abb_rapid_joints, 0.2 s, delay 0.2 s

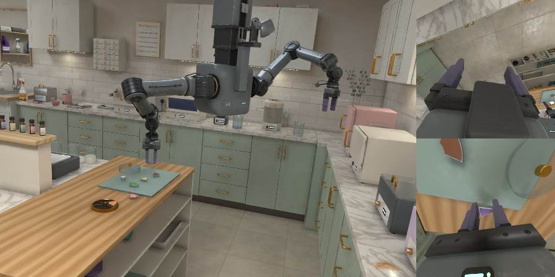R joints 95 100 120 131 63 -23 -95, -184 -360 938, 0 0 -100, -65 -76 0, 32. L joints -8 134 5 108 -70 40 120, 400 473 1279, 0 0 -100, 0 -100 0, 94. Torso joints 609. Base. Camera 1268 -1430 1506, -67 70 -23, 71 70 8
T_ROB_R: MoveAbsJ [94.7,99.6,120.0,131.2,62.9,-22.7,-95.1], vmax, fine, tool0;
T_ROB_R: g_MoveTo 31.9;
T_ROB_L: MoveAbsJ [-7.5,134.2,5.3,107.5,-69.5,39.8,120.2], vmax, fine, tool0;
T_ROB_L: g_MoveTo 94.0;
Set_torso [609.2];
Set_base [0.0,0.0,0.0];

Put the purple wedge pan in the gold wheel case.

T_ROB_R: MoveAbsJ [93.0,80.6,118.1,133.1,65.9,-20.3,-70.2], vmax, fine, tool0;
T_ROB_R: g_MoveTo 0.0;
Set_base [-0.1,0.2,0.0];
